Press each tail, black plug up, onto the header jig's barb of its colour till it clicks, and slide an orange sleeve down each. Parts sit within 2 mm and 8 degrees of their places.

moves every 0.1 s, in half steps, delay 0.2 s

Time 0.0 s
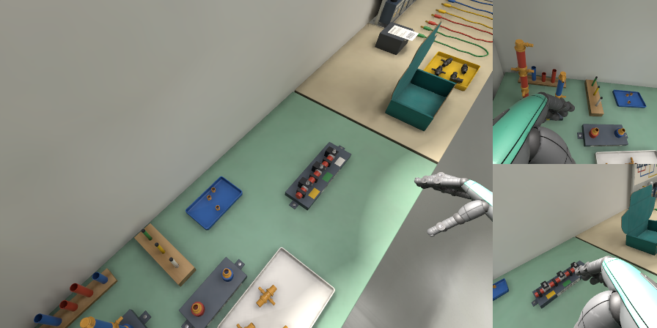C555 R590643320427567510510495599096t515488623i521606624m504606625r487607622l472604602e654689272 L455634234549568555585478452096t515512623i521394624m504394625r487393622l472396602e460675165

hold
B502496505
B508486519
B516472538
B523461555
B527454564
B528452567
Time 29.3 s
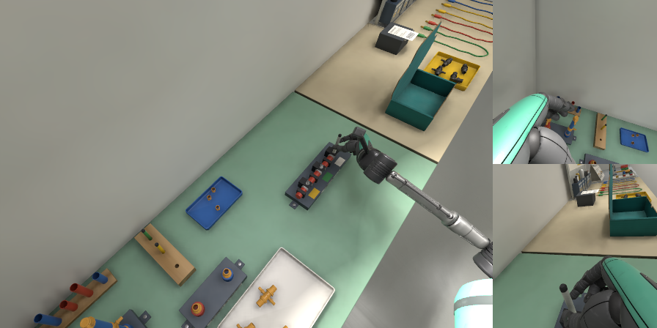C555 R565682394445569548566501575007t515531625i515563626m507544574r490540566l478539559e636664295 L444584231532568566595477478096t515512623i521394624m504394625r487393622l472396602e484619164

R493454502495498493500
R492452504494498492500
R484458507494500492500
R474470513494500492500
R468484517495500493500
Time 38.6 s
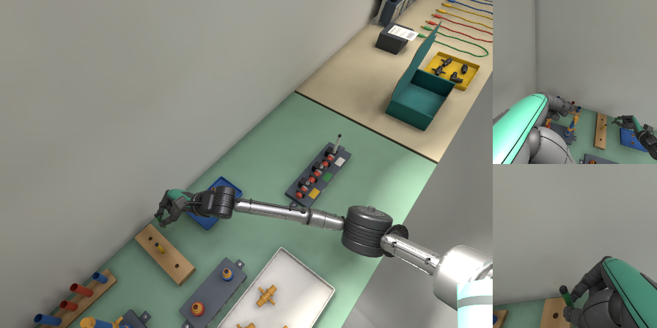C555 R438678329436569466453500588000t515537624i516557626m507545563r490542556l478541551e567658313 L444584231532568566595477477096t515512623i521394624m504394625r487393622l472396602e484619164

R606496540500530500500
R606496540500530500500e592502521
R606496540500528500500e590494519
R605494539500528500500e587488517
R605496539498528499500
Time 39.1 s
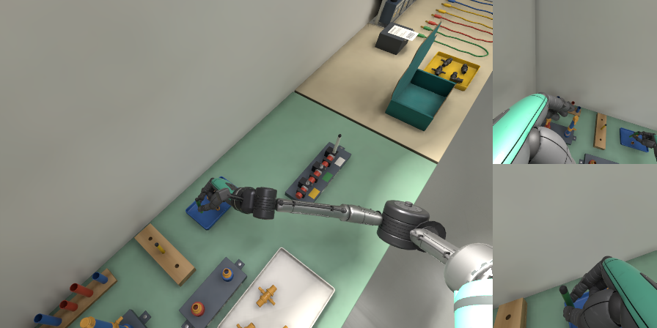C555 R464677339429568483476500597000t515537624i516557626m507545563r490542556l478541551e591660318 L444584231532568566595477477096t515512623i521394624m504394625r487393622l472396602e484619164

R605496539498528499500
R605496539500528500500
R604496541501530498500
R605496542501530498500e576480492
R605496542498530499500e574484485
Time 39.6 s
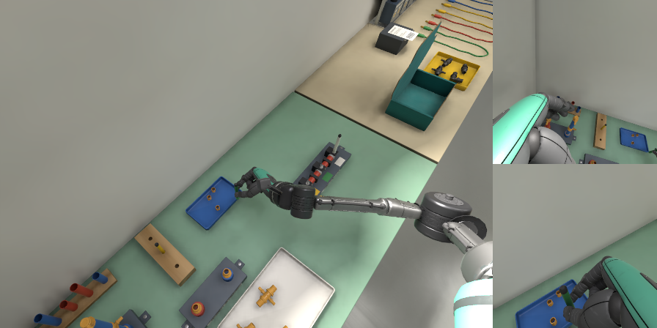C555 R490676349427568500500500600000t515537624i516557626m507545563r490542556l478541551e612656319 L444584231532568566595477477096t515512623i521394624m504394625r487393622l472396602e484619164

R606498540498530499500e570494475
R605498542498530499500e564506462
R605498542501530498500e561510457
R605498542500530500500e556512453
R608498542500530500500e551514451
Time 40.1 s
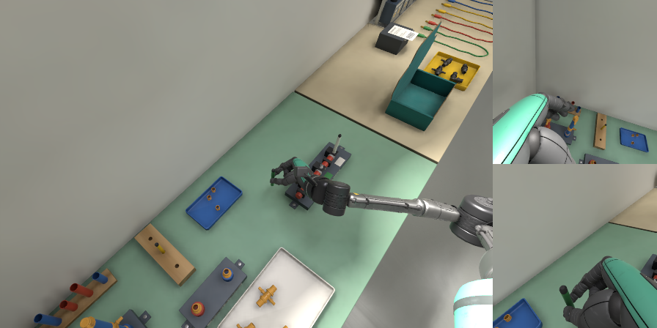C555 R516675360429569518525501597000t515537624i516557626m507545563r490542556l478541551e629655312 L444584231532568566595477477096t515512623i521394624m504394625r487393622l472396602e484619164

R607498543498530499500e546512450
R607498543500530497500e539510452
R601502544498530499500e533508457
R592510542500530500500e525510463
R565518538500524500500
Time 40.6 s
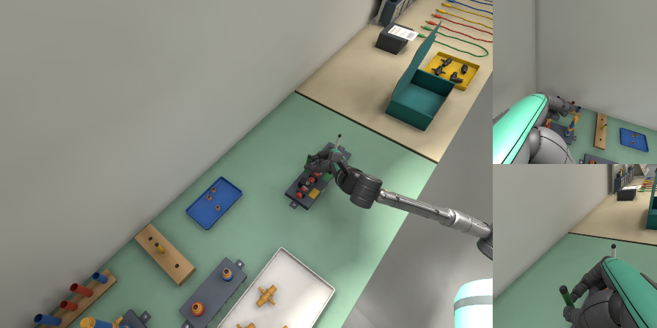C555 R542673370436569535548500588000t515537624i516557626m507545563r490542556l478541551e640657300 L444584231532568566595477478096t515512623i521394624m504394625r487393622l472396602e484619164

R526526529
R500526518
hold
hold
R498498499
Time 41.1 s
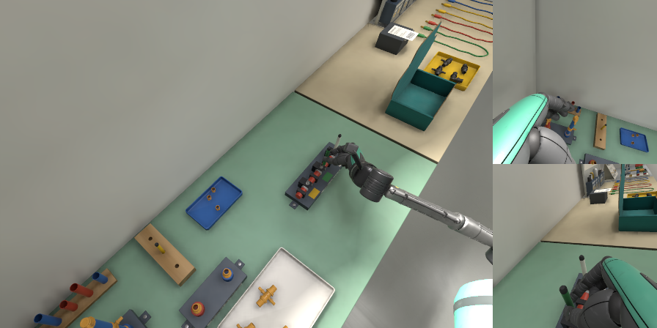C555 R553679378441569542559501581000t515537624i516557626m507545563r490542556l478541551e640659298 L444584231532568566595477478096t515512623i521394624m504394625r487393622l472396602e484619164

hold
R499500502
R499504504
R496506507
hold
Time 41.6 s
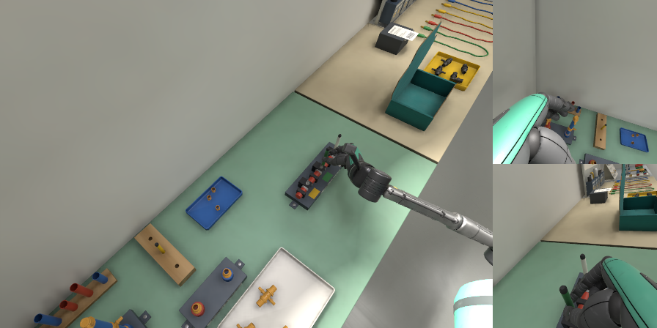C555 R553679378441569543559500581000t515537624i516557626m507545563r490542556l478541551e640659298 L444584231532568566595477478096t515512623i521394624m504394625r487393622l472396602e484619164

R499502502
R501504498
R501506498
R500506500
R500506500
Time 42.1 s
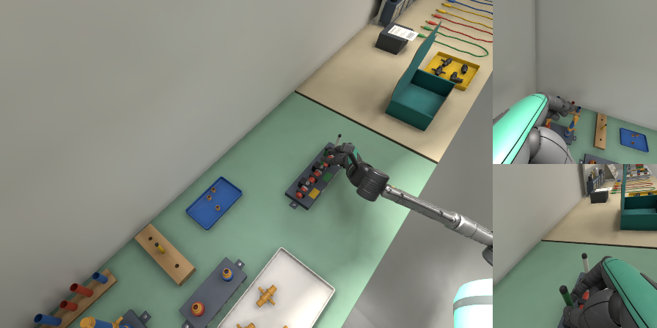C555 R552680379441569542559501581000t515537624i516557626m507545563r490542556l478541551e640660298 L444584231532568566595477478096t515512623i521394624m504394625r487393622l472396602e484619164

R500506500
R500506500
hold
hold
hold
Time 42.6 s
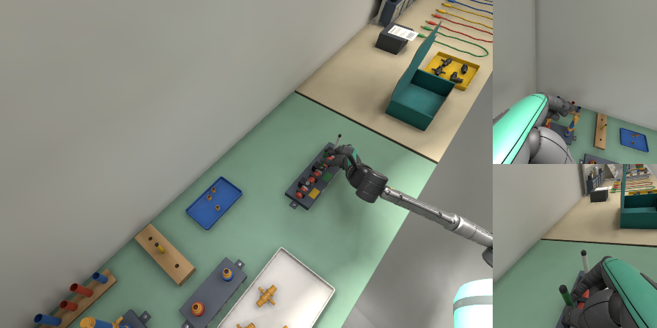C555 R552682379441569543559500581000t515537624i516557626m507545563r490542556l478541551e639660298 L444584231532568566595477478096t515512623i521394624m504394625r487393622l472396602e484619164

R500502500
R500506500
R500508500
R500506500e502496501
hold
hold
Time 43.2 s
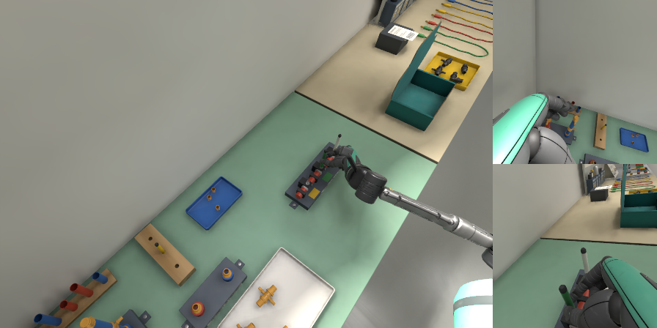C555 R552683379441569542559501581000t515537624i516557626m507545563r490542556l478541551e639660298 L444584231532568566595477478096t515512623i521394624m504394625r487393622l472396602e484619164

hold
Rt501507497i502492497r500501500
Rt500502499i500497499
Rt500499500i500501500r500499500
R501500498t500499500i499501500r500499500
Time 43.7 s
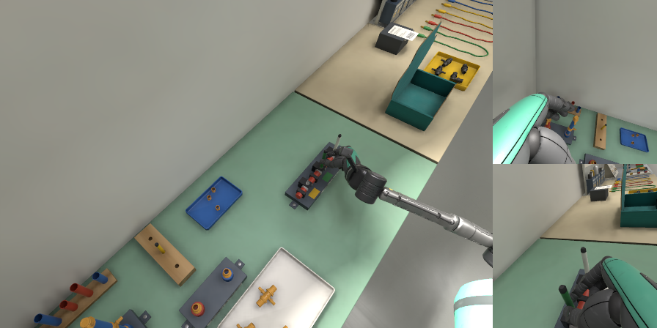C555 R552683379441569542559501581000t515536624i516557626m507545563r490543556l478541551e640660298 L444584231532568566595477478096t515512623i521394624m504394625r487393622l472396602e484619164

Rt500499500i500502500
R500500500t500498500i500502500
Rt500495500i499506500m500500502r500500501l500499501
Rt500496500i499505500m500501504r500498503l501498503
Rm500499505r500499506l501498505
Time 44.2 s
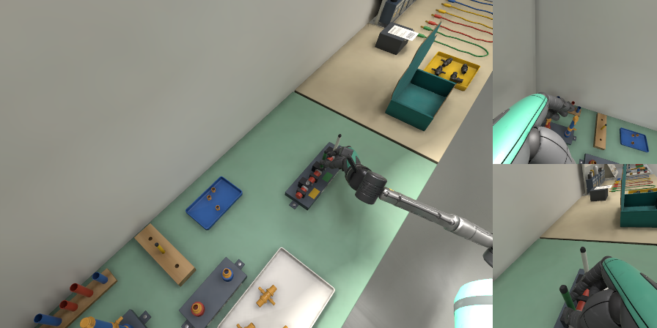C555 R552683379441569543559501581005t515533624i516561626m507545564r490542556l478541551e640660298 L444584231532568566595477478096t515512623i521394624m504394625r487393622l472396602e484619164

Ri500500499m499498507r500499504
Ri500499500r500500503
Rm500499504r500500502l500500502
R500500500m500500502r500500502
Rm500500502r500500502l500500502
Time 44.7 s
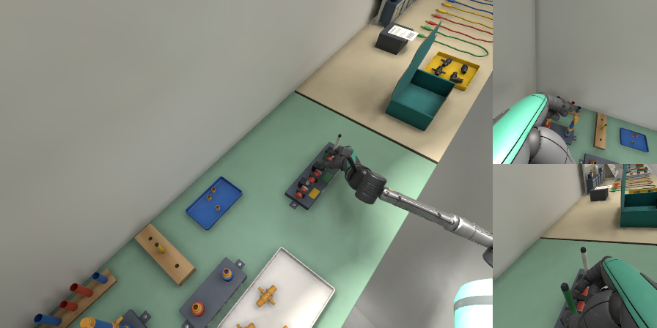C555 R552683379441569543559501581008t515530624i515563626m506543572r490540563l479539557e640660298 L444584231532568566595477478096t515512623i521394624m504394625r487393622l472396602e484619164

Rr500500502
R500494500r500500502l500500502
R501484498
R498468499500500497500
R497456497497500495500e495486522
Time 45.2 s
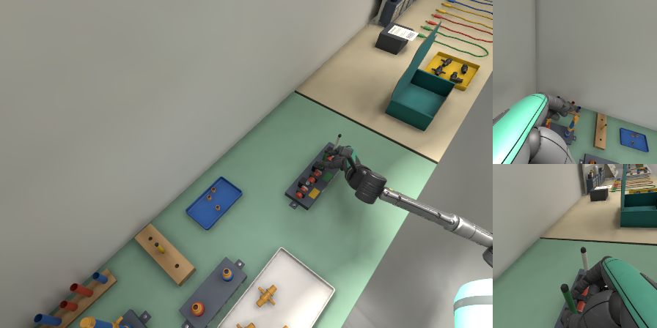C555 R552682379441569543559500581008t515530624i515563626m506543574r490540566l478539559e640660298 L444584231532568566595477478096t515512623i521394624m504394625r487393622l472396602e484619164

R493450502495500491500e491480534
R489454504494500492500e484480539
R478464508494500492500
R468478510494500492500
R465488515496500492500
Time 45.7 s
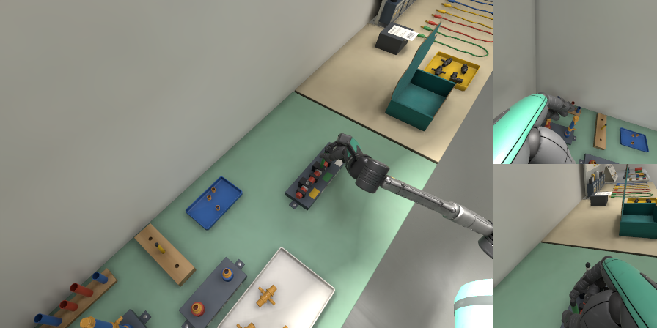C555 R550672380446574540559500581008t515530624i515563626m506543574r490540566l478539560e637656306 L444584231532568566595477478096t515512623i521394624m504394625r487393622l472396602e484619164

R467500515
R476510511
R486518507
R495522503
R500524500
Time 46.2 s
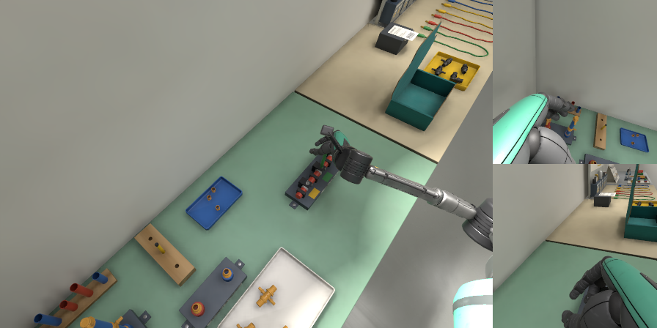C555 R543673383448577538559499581008t515530624i515563626m506543574r490540566l478539560e630653313 L444584231532568566595477478096t515512623i521394624m504394625r487393622l472396602e484619164

R501526498e503500497
R501524498
R500532500
R500540503m500501502r499500501
R499542502m500501503
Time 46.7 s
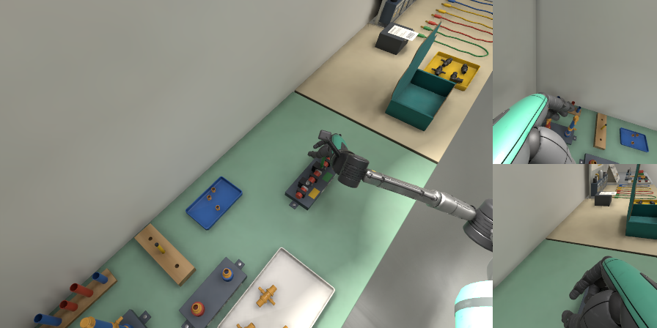C555 R543675382449576539559498581007t515530624i515563626m506543572r490540565l478539560e631653312 L444584230532568567595478477096t515512623i521394624m504394625r487393622l472396602e484619164

hold
Rr500500503
Rm500501504
Rm500501505
Rr500499503
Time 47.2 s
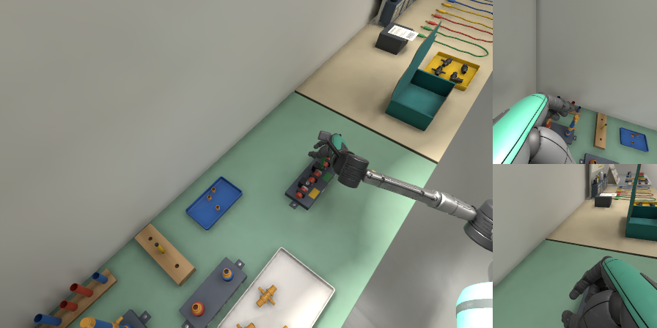C555 R543676382449577539559497581008t515530624i515563626m506544572r490541565l478539560e630653313 L445584230532568567595478477096t515512623i521394624m504394625r487393622l472396602e484619164

Rm500500505
R499530502
R499512502m500500505
R497482500m500500505e502496501
R496444499e497488510
R480426489501496506500m500500501e490484518
R457442470500486503500m500499498r500500499e484486520
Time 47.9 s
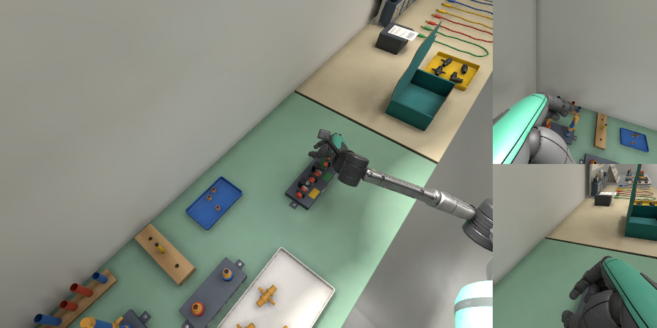C555 R543674382449578538559499581008t515530624i515563626m506544577r490540568l478539560e630652314 L444584231532568566595477478096t515512623i521394624m504394625r487393622l472396602e484619164

R433474453500476503500e481486520
R417500447500470503500m500500498e481486520
R411518445500468503500r500501499e478486521
R411522445500468503500m500500499e474484523
R410520442500468503500m500500499e471482523
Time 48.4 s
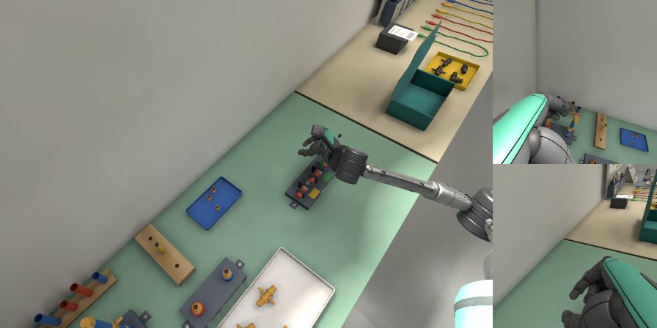C555 R528665373442576529545500589007t515530624i515563626m506543575r490540567l478539560e625648319 L444584230532568566595478478096t515512623i521394624m504394625r487393622l472396602e484619164

R410520442499468504500e465484523
R410520442499470504500
R410524442500470503500
R409522444500468503500
R409522444499468504500
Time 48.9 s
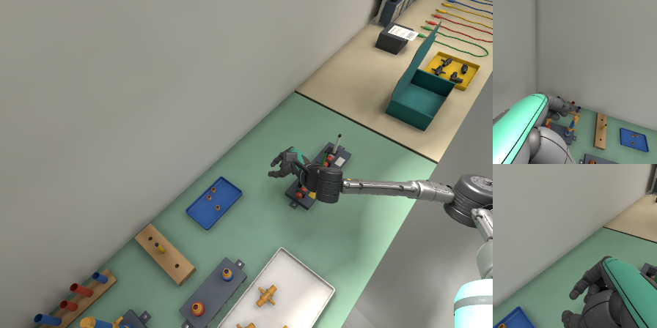C555 R506670358435575513520501598008t515530624i515563626m506544575r490540566l478539560e615645325 L444584231532568566595478478096t515512623i521394624m504394625r487393622l472396602e484619164

R411522445499468504500
R409522444500468503500
R408522442500468503500
R408522442499468504500
R408524442499468504500
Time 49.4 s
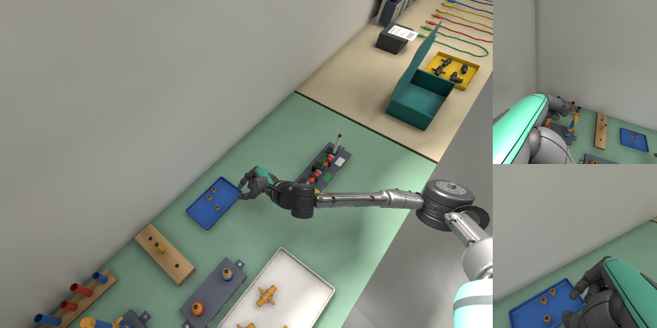C555 R483676344432573495493501600008t515530624i515563626m506544575r490540566l478539560e600654323 L444584231532568566595478478096t515512623i521394624m504394625r487393622l472396602e484619164

R408522442500468503500
R408522442500468503500e428514480
R408522442500470503500e427508479
R409524444499472504500
R412526446500474503500
